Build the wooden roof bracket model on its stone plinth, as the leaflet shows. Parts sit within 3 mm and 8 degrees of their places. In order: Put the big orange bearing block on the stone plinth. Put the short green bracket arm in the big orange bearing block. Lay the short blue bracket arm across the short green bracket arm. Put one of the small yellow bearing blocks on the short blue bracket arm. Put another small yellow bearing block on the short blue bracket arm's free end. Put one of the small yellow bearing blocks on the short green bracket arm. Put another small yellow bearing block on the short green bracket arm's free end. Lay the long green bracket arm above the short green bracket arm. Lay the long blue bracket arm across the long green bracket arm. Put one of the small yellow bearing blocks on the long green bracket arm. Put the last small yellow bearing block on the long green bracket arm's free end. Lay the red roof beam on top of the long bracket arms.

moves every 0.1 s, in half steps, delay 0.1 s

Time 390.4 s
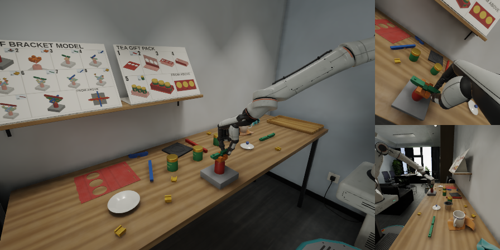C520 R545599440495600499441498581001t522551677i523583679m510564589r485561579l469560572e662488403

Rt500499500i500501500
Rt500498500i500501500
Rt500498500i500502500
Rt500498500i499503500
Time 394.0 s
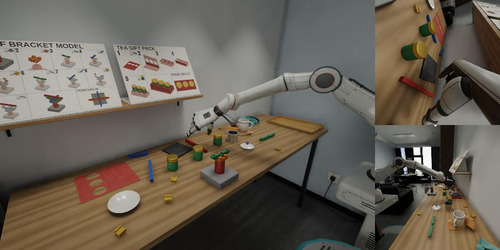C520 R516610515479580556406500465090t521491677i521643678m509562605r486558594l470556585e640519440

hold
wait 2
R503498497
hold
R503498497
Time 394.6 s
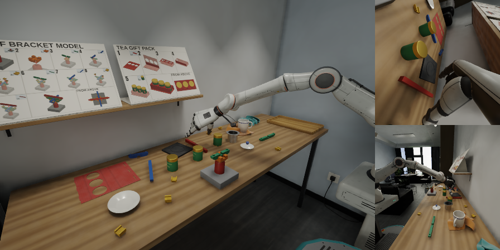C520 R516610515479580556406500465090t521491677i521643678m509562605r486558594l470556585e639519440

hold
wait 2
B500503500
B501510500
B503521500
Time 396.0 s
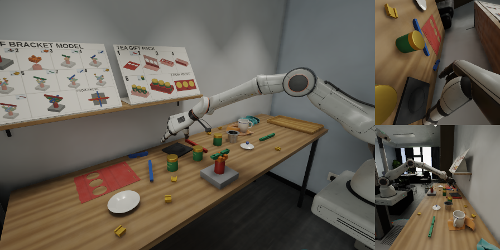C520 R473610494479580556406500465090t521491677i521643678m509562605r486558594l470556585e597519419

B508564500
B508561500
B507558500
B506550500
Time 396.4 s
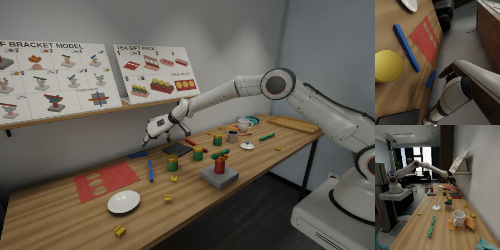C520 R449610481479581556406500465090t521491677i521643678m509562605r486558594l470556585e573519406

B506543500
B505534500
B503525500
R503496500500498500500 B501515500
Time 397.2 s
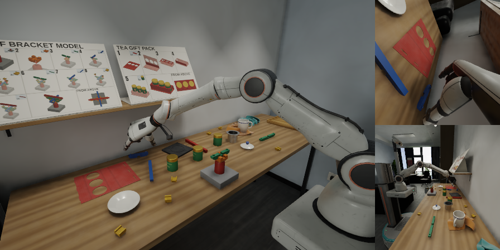C520 R434610474479580556406500465090t521491677i521643678m509562605r486558594l470556585e558519399

R492508512
R485520527
R479536540
R474538542
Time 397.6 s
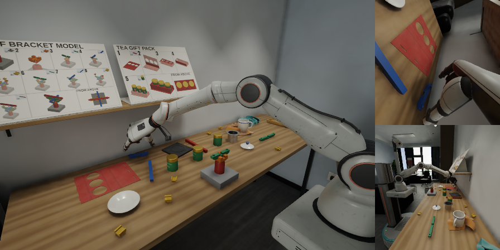C520 R431615479480581555406501465090t521491677i521643678m509562605r486558594l470556585e554528402

R478532535
R485520527
R493506513
R500498503
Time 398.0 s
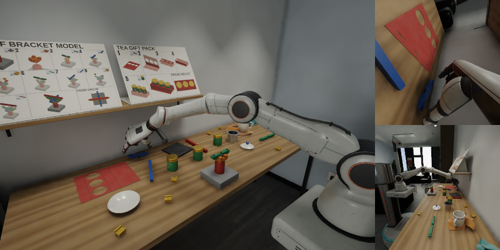C520 R427620485480581555406501465090t521491677i521643678m509562605r486558594l470556585e551539406

hold
hold
hold
hold
R503496500
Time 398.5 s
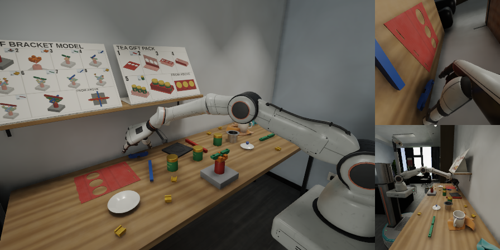C520 R427620485479581556406500465090t521491677i521643678m509562605r486558594l470556585e551539406

R501496501
hold
hold
hold
R506512500500502500500
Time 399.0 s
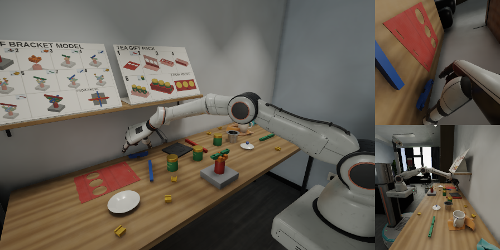C520 R426620485479580556406500465090t521491677i521643678m509562605r486558594l470556585e551540406

R506528500
R504534498
R503526500i500496500
R503514500t500503499i500494500
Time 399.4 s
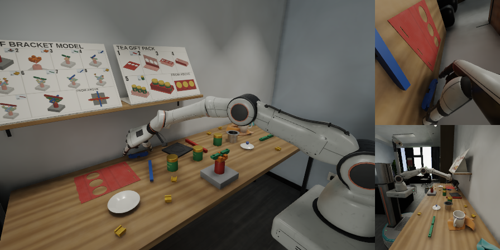C520 R427626485480581556406500465090t521491677i521642678m509562605r486558594l470556585e550542407

R503506500i500495500
Rt500503499i500495500
Rt500504500i500494500
Rt500506500
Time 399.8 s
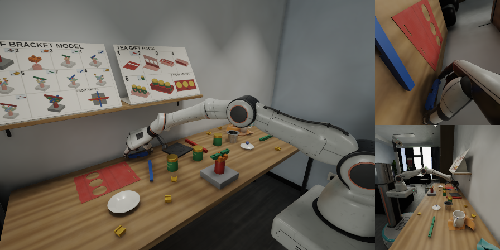C520 R427628485480581556406500466082t521495676i521634678m509562605r486558594l470556585e550543407

Rt500506500i500495500
Rt500505500i500495500
Ri500497500
Rt500509501i500492501m500500497r500500498l500500498
Rt501515501i501487501m500499495r500500496l501500496
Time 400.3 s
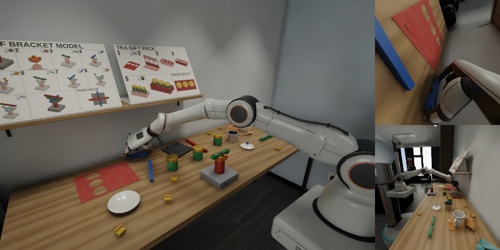C520 R427628485480581556406500465075t521500676i521630678m509562605r486558593l470556584e550543407

R503494500t501517501i501484501r500500496
R503480500t500518501i501483501m500500495r500500496l501501496
R504466498t500517501m500500495r500500496l501501496
R504456498r500501496
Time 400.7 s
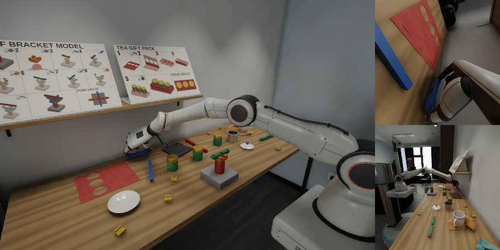C520 R427624485480580556406500465073t521501676i521629678m509562598r486557588l470556579e551541406

R501456499m500500496r500501496l500501497
R501472499m500500496r500501496l500501497
hold
Rm500501496r500501496l500501497
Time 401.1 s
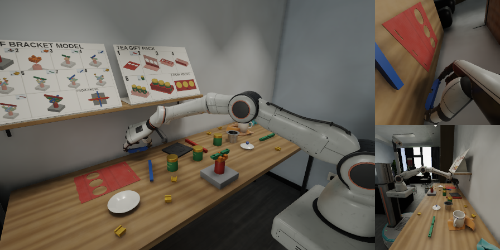C520 R427619485480581556406500465073t521501676i521629678m509561593r486558583l470558575e551539406

hold
R507494498501502501500
R525482488501508501500m500502498r499502498l500501499
R547470476500514500500
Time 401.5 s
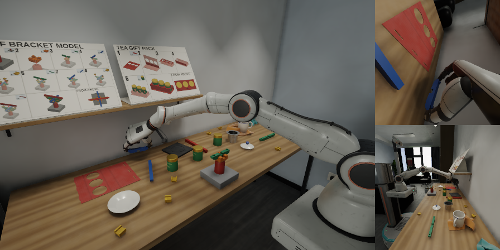C520 R429618484481580557405500468074t521501676i521629678m509563590r486559580l469559573e552534405

R565458465500520500500
R577454462500526500500
R567460467499522499500
R552472474499516499500
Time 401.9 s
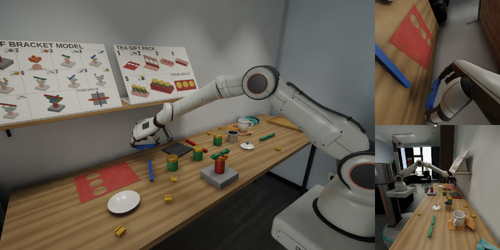C520 R443609477489580559401498483074t521501676i521629678m509564589r486560579l469559572e561513396

R547478479498516496500
R546476480500516497500
R545474482500514497500
R542478482500514497500
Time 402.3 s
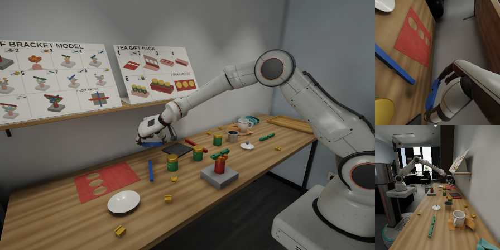C520 R452605473495580560400499493074t521501676i521629678m509564589r486560579l469559572e565506392

R540478480500514497500
R540478480500514497500
R545476479499516499500
R554472474500520500500
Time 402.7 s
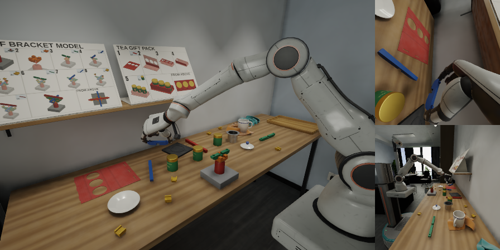C520 R462600469502580560400499504074t521501676i521629678m509564589r486560579l469559572e573497385

R564468470501522499500
R572466467500524497500
R584466460500530497500
R589466457500532497500
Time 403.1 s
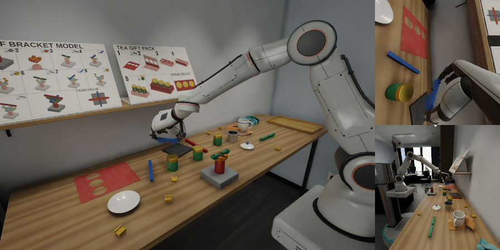C520 R478593461512580558403499522074t521501676i521629678m509564589r486560579l469559572e583489376

R591468456500532497500
R595474457500534497500
R595478457500534497500
R595480457498534496500
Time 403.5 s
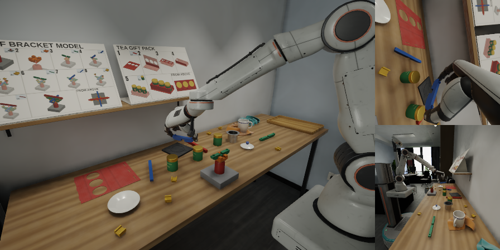C520 R496587453523580555409498542074t521501676i521629678m509564589r486560579l469559572e593483369

R596484456498534496500
R595492457500534494500
R596498456500534494500
R595508457498534496500
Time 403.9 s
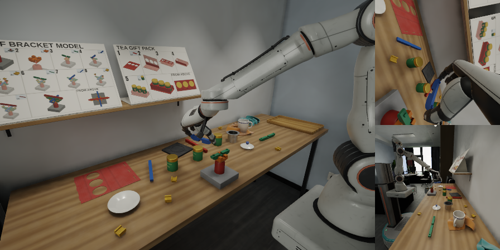C520 R517585443536580548422498562074t521501676i521629678m509564589r486560579l469559572e605480362

R588520462498532496500
R568530471498526496500
R543536483498516496500
R522528491500510497500
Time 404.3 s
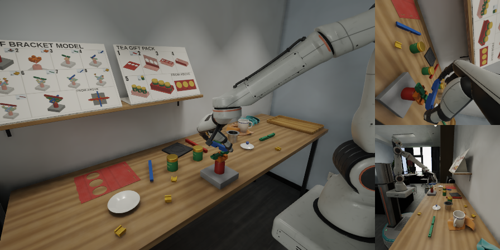C520 R535591435545580539436499577074t521501676i521629678m509564589r486560579l469559572e612479359

R508512497
hold
hold
R501498501499500499500
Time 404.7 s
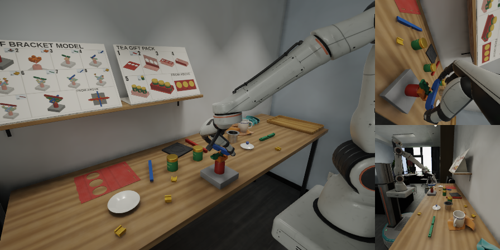C520 R536592434547580538438499578074t521501676i521629678m509564589r486560579l469559572e610479359

hold
R501500501
R500504500
R500508500497500500500
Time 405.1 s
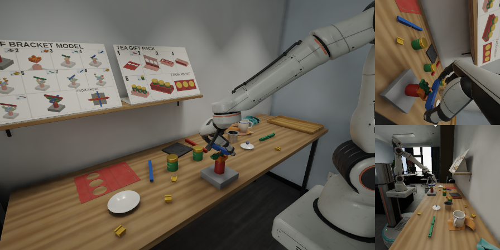C520 R536593434547580538438500578074t521501676i521629678m509564589r486560579l469559572e610479359

R500510500
R501510501
R503512500501500501500
R503512500
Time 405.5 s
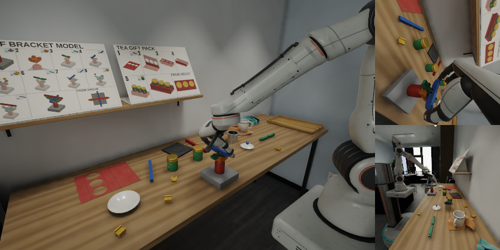C520 R535595434547580537438500578074t521501676i521629678m509564589r486560579l469559572e608479360

R503510500
hold
hold
R503500500
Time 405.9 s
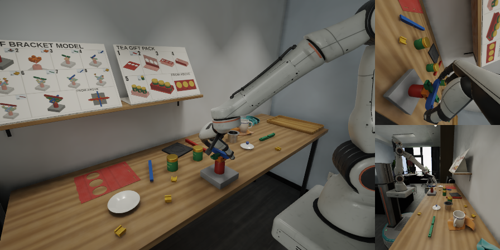C520 R535597434547580537438500578074t521501676i521629678m509564589r486560579l469560572e607479360

R503504500t502517501r500501500
R503508500501498501500
R503508500
R503506500
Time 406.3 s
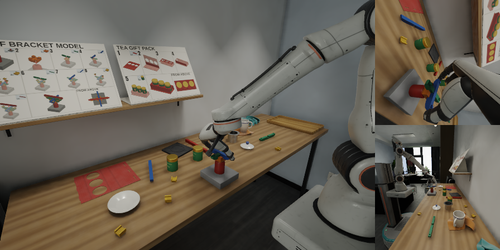C520 R536598434546580538437499578074t522501677i521629678m509564589r486561580l469560572e607479360

hold
hold
Rt500513501i500488501
R501498501t500504500i500496500
Rt500499500i500501500
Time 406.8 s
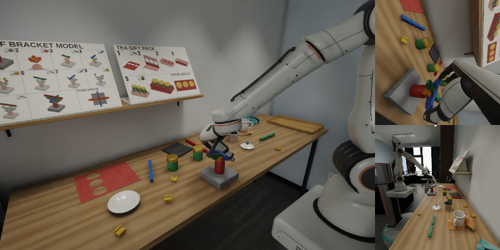C520 R536599434546580538437499578074t522501677i521629678m509564589r486561580l469560572e606479360

Rt500498500
Rt500498500i500502500
Rt500498500i500502500
Rt500495500i500506500m500499503r500499502l500499502
Rt499494500i500508500m500499508r500498506l500500504
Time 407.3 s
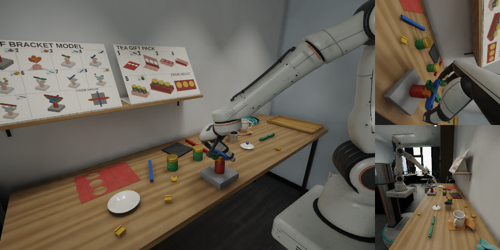C520 R536599434546580538437499578080t522497676i521632678m509564589r486561580l469559572e606479360

Rm500499508r500498505l500499505
R503500500m500500509r500498509l501497508
Rm500499508
Rt500501500m500499507r500499507l501499503
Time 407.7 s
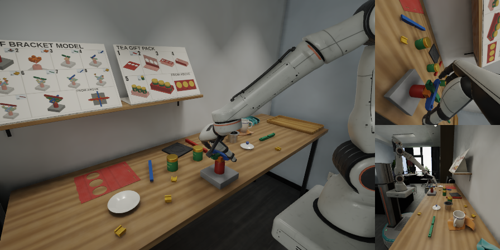C520 R536599434546580538437499578088t521492676i521640678m509563599r486558588l469557580e606479360

Rr500500503l501500502
Rm500500502r500500502l501500502
R501490499r500500501
R501472499l500499502
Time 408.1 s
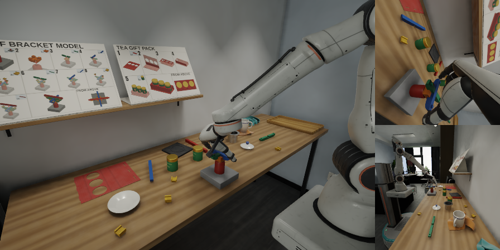C520 R536599434546580538437499578087t521493676i521640678m509562605r486557593l470556583e607479360

R488458492496504504500t500507500i500494500
R464454477492512512500t500512500i500489500
R442464465488518516500t500513500i500489500
R429484456485520519500t500513500i500489500
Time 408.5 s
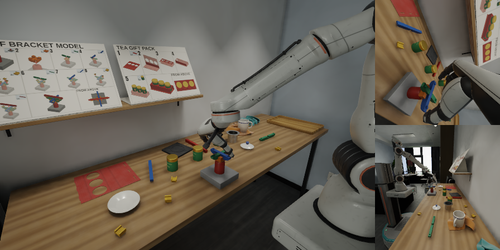C520 R530590431543584533442498581073t521502676i521631678m509562605r486557594l469555585e608479359

R422504452485520522500t500513500i500489500
R423518453487522523500t500512500i500489500
R426530453487522523500t500511500i500489500
R429538453488520524500t500510500i500488500
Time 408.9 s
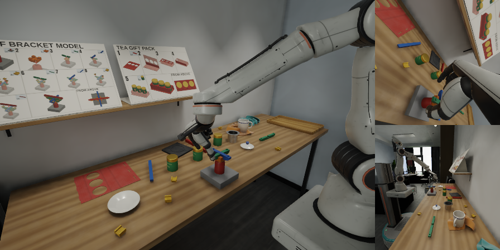C520 R513593419533593517456499590051t521517676i521617678m509562605r486557594l469555585e597481361

R433544454489518523500t500509500i500488500
R436548457492518523500t500509500i500488500
R438552458492518523500t500508500i500494500
R438558455492518523500t500502500i500496500
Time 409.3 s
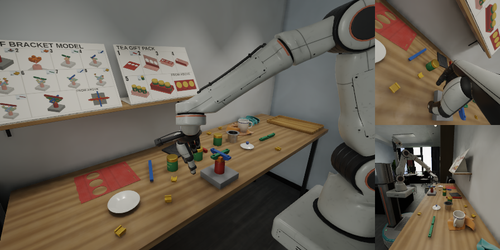C520 R497603408519598507470499595032t521529677i521602678m509562605r486557594l469555585e585485361

R444558461492516523500t500503500
R445558462495516523500i500495499l501500499
R456550467496514519500t500501500i500499500l501500500
R472542477499508513500t500503499i500496499l501500499
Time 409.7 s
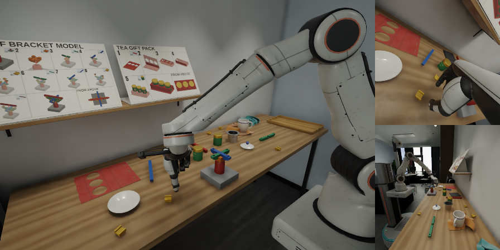C520 R483616399504600501483500599027t521533677i521599678m509562605r486557594l470555585e573491360

R487526491499504507500t500501500i500501500l500501500
R497510497
hold
hold
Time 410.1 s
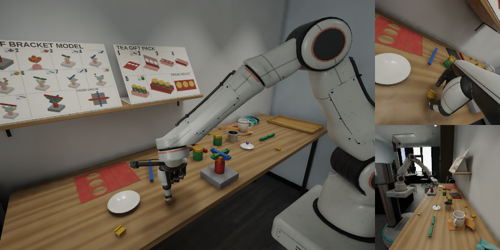C520 R480622397501600501486500599026t521534676i522599678m509562605r486557594l470556584e570493359

hold
Rl500499500
R503504500
R503516500500498503500
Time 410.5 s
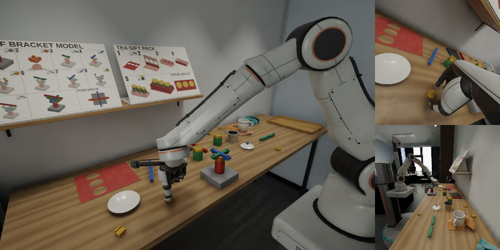C520 R480622397500600500486500599026t521534677i522599678m509562605r486557594l469555585e570493359

R503526500l501500500
R503526500
R503520500t500505500i500496500
R503510500
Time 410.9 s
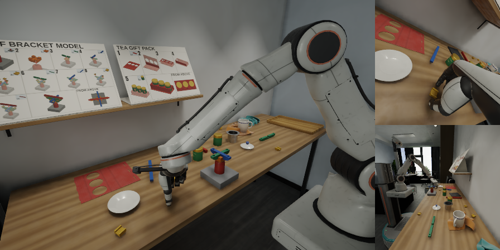C520 R480628397499600500485500599025t521534677i522599678m509562605r486557594l470555585e568495360

R501502501
Rt500504500i500496500
hold
Rt500503500i500496500
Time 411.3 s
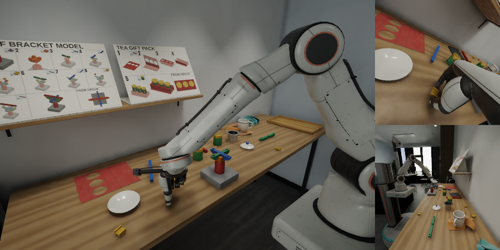C520 R480628397499600500485500599017t522540677i522594678m509562605r486557594l470555585e567495360

Rt500504500i500496500
Ri500496500
Rt500504500i500496500
Rt500504500i500496500
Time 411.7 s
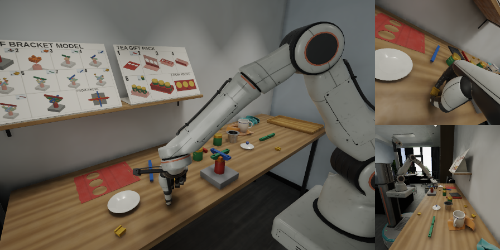C520 R480628397499600500485499599010t522544677i522590678m509562605r486557594l470555585e567495360

Rt499500500i499500500
R503492500t500503499i500496499m500500499r500500499l500500499
R503478500t500508497i501491497m500500496r500500496l500501497
R503466500t501512496i502488496m500499495l501501496
R501460499t501511497m500500495r500500496l501501496
